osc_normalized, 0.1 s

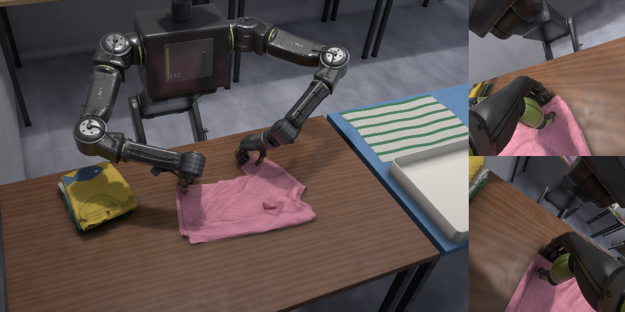R 367 -99 16, -1 1 -100, -99 17 2, 31, tips 15 24 124, 21 69 125, 4 70 125, -13 68 122, -28 70 109. L 319 156 16, -2 -1 -100, 84 55 -2, 30, tips 15 -24 124, 21 -70 125, 4 -69 125, -13 -68 122, -27 -70 109. Base. Camera 1398 -394 1138, -67 30 -68, 36 93 6

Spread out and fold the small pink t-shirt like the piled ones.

[0.009, -0.002, 0.001, 0.000, 0.000, 0.000, 0.51, 0.001, 0.006, 0.000, 0.000, -0.008, 0.000, 0.000, -0.010, 0.000, 0.000, -0.008, 0.000, 0.000, -0.007, 0.000, 0.008, 0.003, -0.002, 0.000, 0.000, 0.000, 0.50, 0.000, 0.000, 0.000, 0.000, 0.007, 0.000, 0.000, 0.010, 0.000, 0.000, 0.007, 0.000, 0.000, 0.007, 0.000, 0.000, 0.000, 0.000]
